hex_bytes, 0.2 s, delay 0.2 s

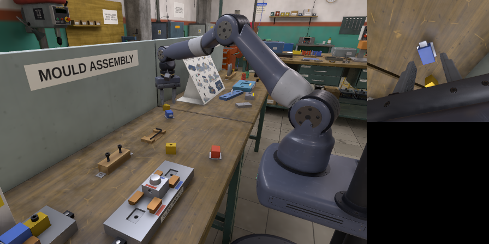R -71 334 1000, 1 100 -1, -94 0 -35, 46. Base. Camera 423, 0 41 91, 100 -1 0

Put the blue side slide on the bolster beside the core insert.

7F47FA87A800800800950800800800
